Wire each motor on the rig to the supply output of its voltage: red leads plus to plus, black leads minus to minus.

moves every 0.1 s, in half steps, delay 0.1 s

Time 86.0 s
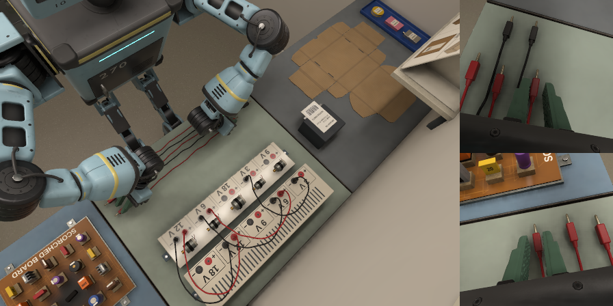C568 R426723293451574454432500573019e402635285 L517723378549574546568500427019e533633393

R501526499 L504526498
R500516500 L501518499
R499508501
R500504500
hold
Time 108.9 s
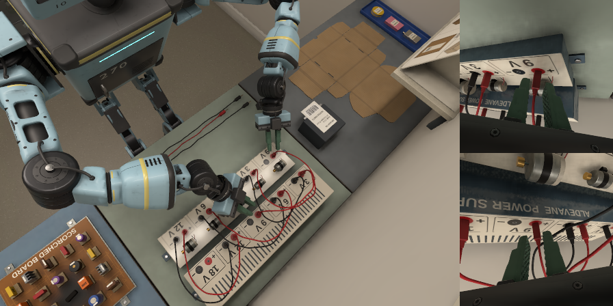C568 R527697289567570477529503596019e416637291 L552714345514571431599497517019e554645454

R408454528495486530500e447434488 L482470551528514493500
R408466528495484533500 L478476552531516490500
R411478528495484536500 L475482553533516489500
R417486528495482536500 L476484551533516489500e498478506
R420492528494482534500 L476486548533518489500
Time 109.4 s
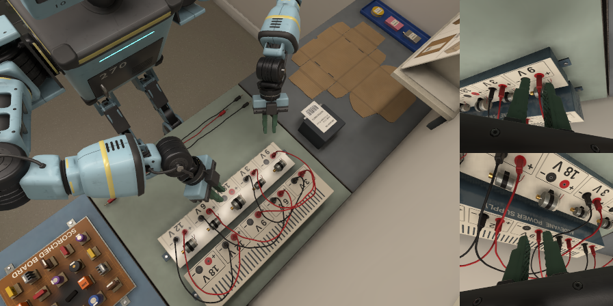C568 R503685296550584480515514598019e404621288 L547707359513584448599486502019e553634459

R421498526492484536500 L477488547533518489500
R422498525494484537500e486468507 L476488545533518489500
R424500523495482536500e492470509 L475492547533516489500
R425502525494482534500 L474492544533516489500
R425506525494484534500 L476494543533516489500
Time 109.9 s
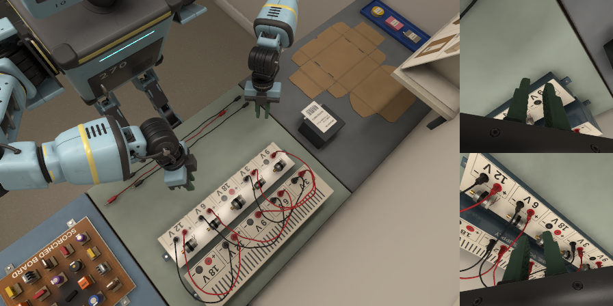C568 R485684303528594481496521598019e398613289 L541704370515594471596479483019e552628457

R429508523494484534500 L476494543533518489500
R429512523494484534500 L477496544533518489500
R431514524494484534500e512486511 L476500543532516491500
R432516523494482534500e516486512 L476502543532516491500e498494466
R433522524494482534500 L477504541533516489500e502504462
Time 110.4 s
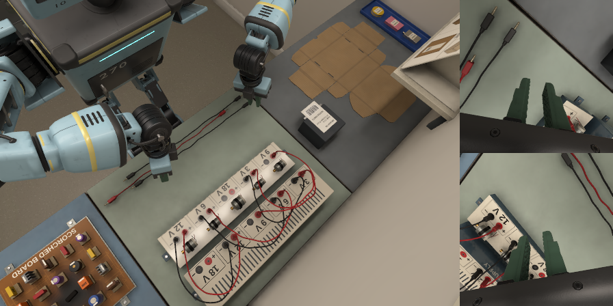C568 R465686309501597477474522594019e399609291 L535702382523597497589478461019e552622450

R435528523494484534500 L478510540533516489500e500502455
R438534522494484534500 L477514538533516489500e497496446
R438544522494484534500 L477520538533518489500e493500438
R440552522494484534500 L478526537532518488500e493506435
R445564520494484534500 L481534534532516488500e490512427
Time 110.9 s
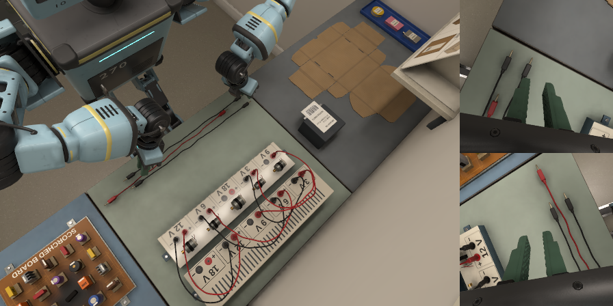C568 R446695316472591469451515586019e406610293 L528705394535591524579486440019e551623437

R446574519494482534500 L481542534532516491500
R447580517493482532500 L481548531532516491500
R452582519493486529500 L482552529529516491500
R468574512496490520500 L488554519519510493500
R486560507499496510500 L495552509508504497500
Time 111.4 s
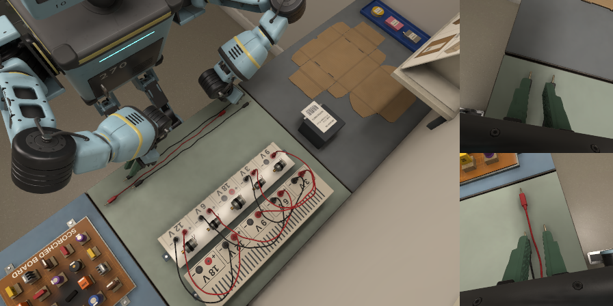C568 R431715321452577457436503577019e422624297 L523717403548577542568498426019e547630417

R497534503 L497532503
R499512501500500500500 L499512501
R500500500
hold
hold
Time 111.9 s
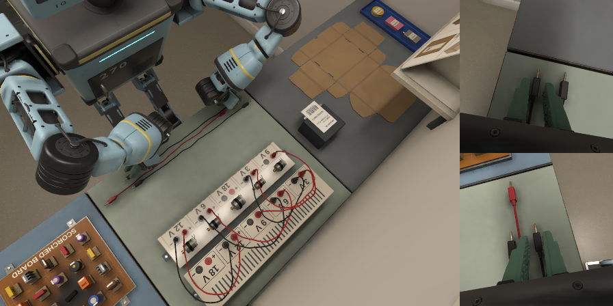C568 R429723322449574456434500575019e426632298 L522724404550574544566500425019e546636413

hold
hold
R501498499
hold
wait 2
R497514503e498518496 L501512499
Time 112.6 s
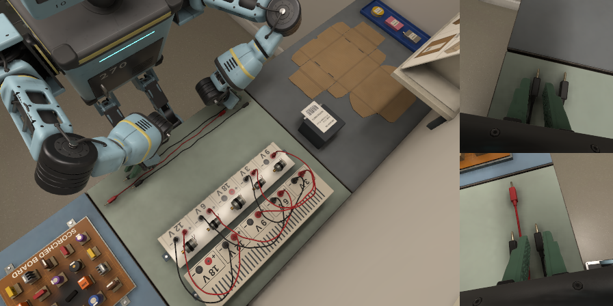C568 R430723322449574456434500575019e426631298 L522724404550574544566500425019e546636413

R496528504e495538490 L503522500501502501500
R499528501e495536490 L501524501
R500518500 L500516500
R500508500 L500508500
hold
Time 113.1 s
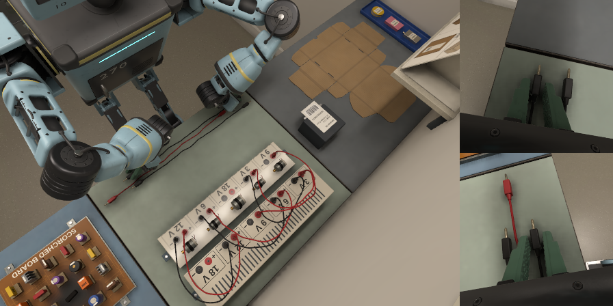C568 R429728322449574456434500576019e426638297 L522728404550574544566500425019e546639412

L500504500500500500500
R500502500501500499481 L500504500500500500481
hold
hold
hold
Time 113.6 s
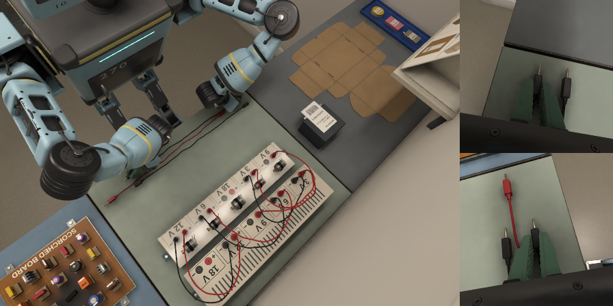C568 R429728323450574456434501576010e425638297 L522728404551574544566500425010e546639412

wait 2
R500478500508498491500 L499480501494500510500
R504456498516500482500 L501456499486500519500e529472579
R514448491521502476500 L509446487478498525500e531468604
R525454484524502473500 L519454479476496527500
R531460480525502472500 L524460470473496527500
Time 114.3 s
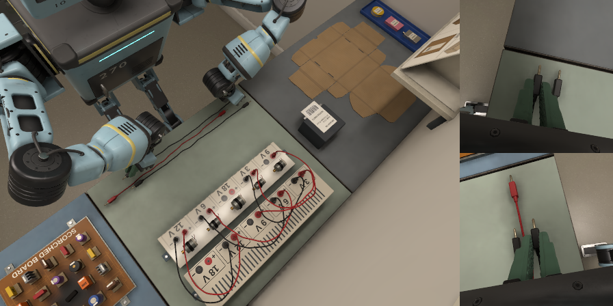C568 R431719321461585466435501576010e416630291 L524719402539585535566500425010e551634425

R537464476525504472500 L526464467473498527500
R538468475525504472500 L528468466473496527500
R541470475524504470500 L529470464473494527500
R541468475522506472500 L529468461473494527500
R544468475522508472500 L530466460475492526500
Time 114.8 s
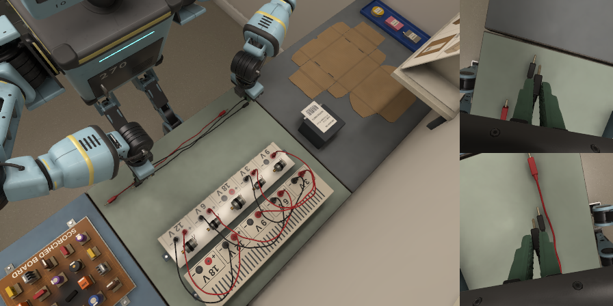C568 R441710315486598488437501578010e392624284 L531710393514598513569500428010e553630451

R549466474522510472500e444502494 L530466457475488526500
R549464474522512472500e454502497 L530466457475486523500
R552462474519514472500 L528464456473482522500
R554462475517518472500 L528462453474480520500e496498520
R555464474515520474500 L528462453476478519500
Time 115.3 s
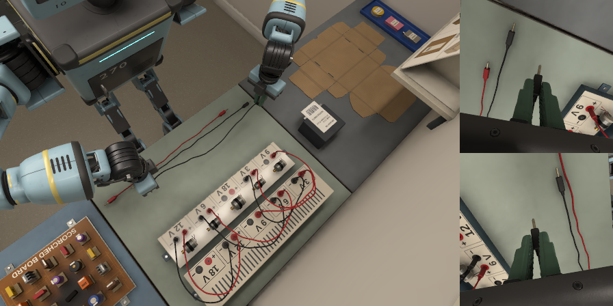C568 R455700308512599507446500584010e378625282 L539700382492599490578500437010e552632463

R558462474514520472500 L527464452475476516500
R564464473513522474500 L522468450475474516500
R569466473511524475500 L520472451475474513500
R575468473510526477500e520500499 L515476449477472511500
R579470471507526477500e527494500 L511480448478470510500
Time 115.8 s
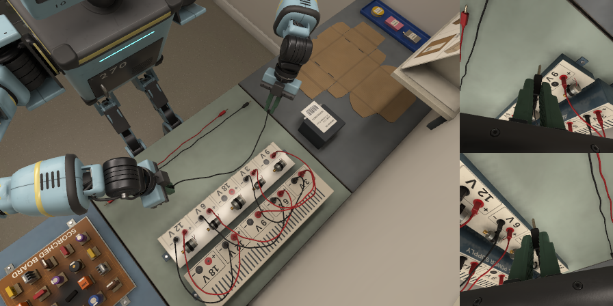C568 R470691301535593514463500593010e376628282 L544692370483593467589500455010e552632465

R582472471504526477500e534494501 L508484448478470507500
R585474471504528477500 L505488449479470506500
R590474470503528479500 L502490449480468504500
R592476469502528480500 L501492448480466504500e503492481
R592478469500530482500 L498496448480466501500
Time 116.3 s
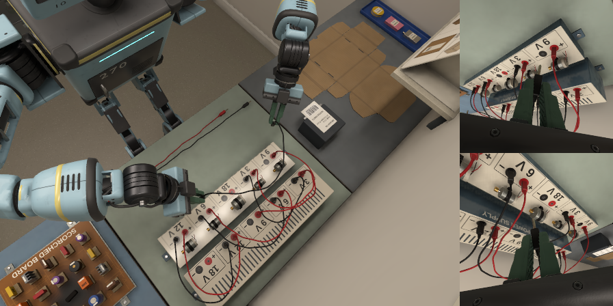C568 R495682292557582506490500599010e386627282 L546688354491582444599500485010e552633462

R593478467499530480500e565492514 L498498448482466500500
R594482469499530480500 L500502449482466500500
R593488467497530482500 L500506449483466498500
R589500469496530483500 L500522452483468498500
R578524472495528485500 L499548456484470497500
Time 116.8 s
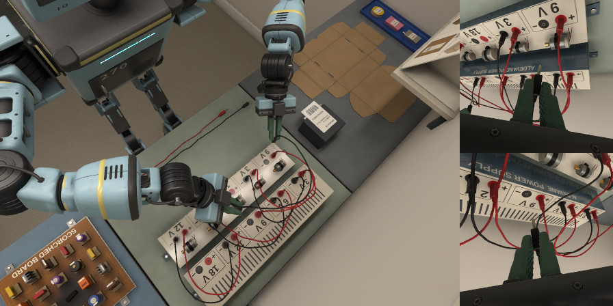C568 R520678284569571488517500599010e403627286 L546688340512572431599499516010e553633454

R550556483496520489500e551530518 L500576473490476496500e505548461
R519578493498512496500e527536508 L501590490496486499500e500554473
R501578499499508499500e514538502 L501586501500492500500e497550482
R497564500 L500570503500494500500e499540492
R499532501 L501536501
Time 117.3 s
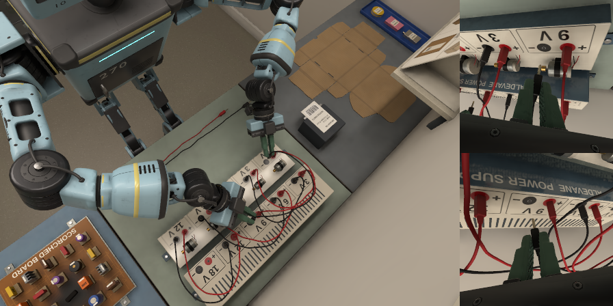C568 R528694281571567477531500595010e415635290 L546709335523567430595500531010e554645444

hold
hold
hold
R500502500
R499508499 L500506500
R499518499 L500514500
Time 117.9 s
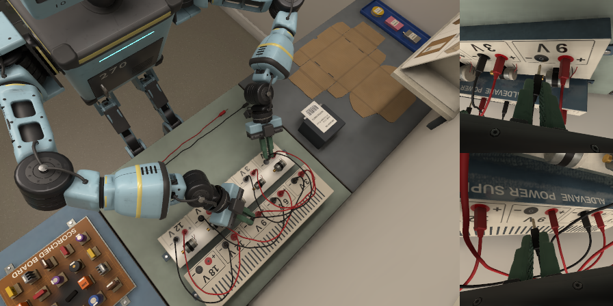C568 R528696281571567477531500595010e416638290 L546712335524567430595500532010e554648444

R500524497 L500522500
R500528500 L499524499
R500528500 L500526500
R500528500 L499528501
R500530500 L500530500
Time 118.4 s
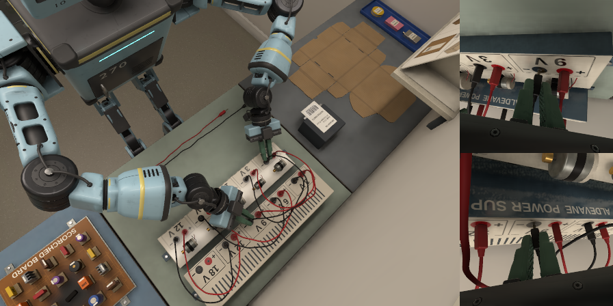C568 R528702280571566476531500595010e416642290 L546716335524567429595500532010e554652443

R499532501 L500530500
R500534500 L500532500
R499534501 L499530501
R500536500
hold
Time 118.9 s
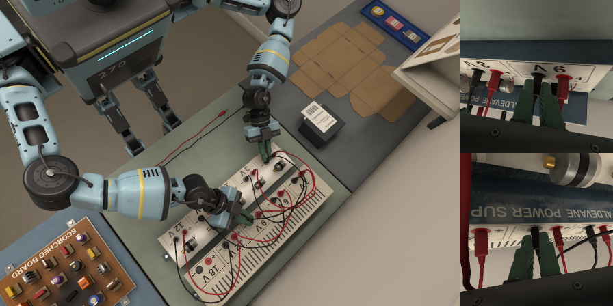C568 R528704280573564476531500595010e416644290 L546718335525565428595499532010e553654443

R500534500
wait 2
R500516500 L500514500
R500500500 L500500500
R500496500 L499496501
L499496501
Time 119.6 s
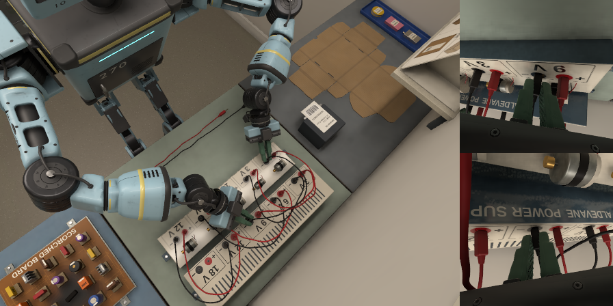C568 R528704280572566477531500595010e416644290 L546718335524566429595500532010e553653443

hold
hold
R497498500500500500510 L499498501500500500510
R497500500500500500509 L499500501500500500509
R499502501 L499502501
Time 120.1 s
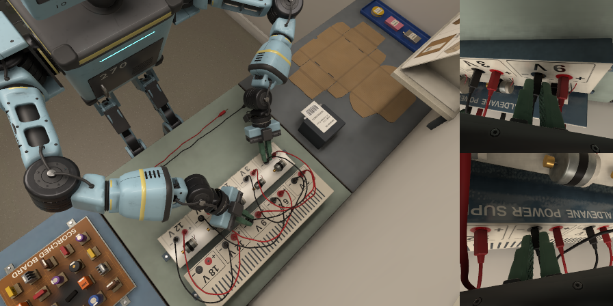C568 R528703280571567477531500595015e416643290 L546718335524567430595500532011e553653443

hold
hold
hold
hold
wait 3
R499504501
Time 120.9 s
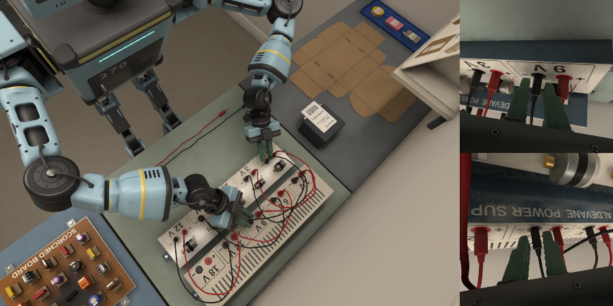C568 R528703280571567477531500595019e416643290 L546718335524567430595500532019e553653443

hold
hold
hold
R479482506499498504500 L496490510504502498500
R457460513498496509500 L493478523510506498500
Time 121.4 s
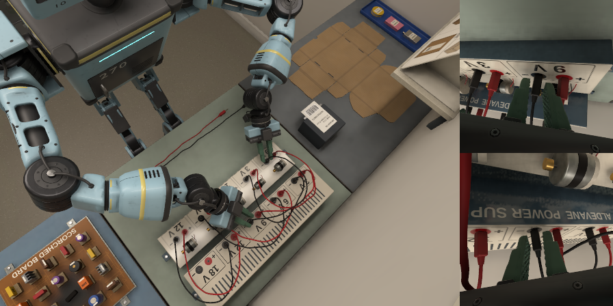C568 R528704281571567477531500595019e416644290 L546718335524567430595500532019e553653443

R436440518498494511500e451438480 L489468533513508498500
R424436523498492517500e445430484 L484466539517510496500
R414442522494488524500e441428488 L480466544524512494500
R406454521493486529500e441436491 L474470544528516493500
R403468519495484533500e447446496 L472476544531518492500e499472504
